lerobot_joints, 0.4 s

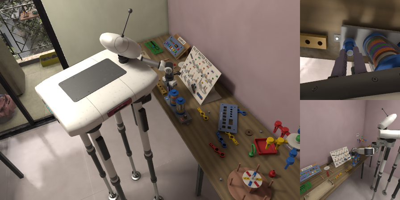R joints -81 105 101 133 87 72 -52, 578 102 101, 2 1 -100, 3 -100 0, 15. Torso joints 667. Base. Camera -323 -890 1334, 41 58 -70, 76 -65 -10
{"j1.pos": -81.4, "j2.pos": 105.0, "j3.pos": 101.0, "j4.pos": 133.3, "j5.pos": 87.2, "j6.pos": 71.5, "j7.pos": -52.1, "grip.pos": 14, "t1.pos": 667.3, "forward.pos": 0.0, "left.pos": 0.0, "turn_left.pos": 0.0}

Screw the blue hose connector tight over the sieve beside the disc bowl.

{"j1.pos": -81.5, "j2.pos": 104.9, "j3.pos": 101.1, "j4.pos": 133.0, "j5.pos": 87.2, "j6.pos": 71.4, "j7.pos": -51.7, "grip.pos": 8, "t1.pos": 667.3, "forward.pos": -0.1, "left.pos": 0.2, "turn_left.pos": 0.0}
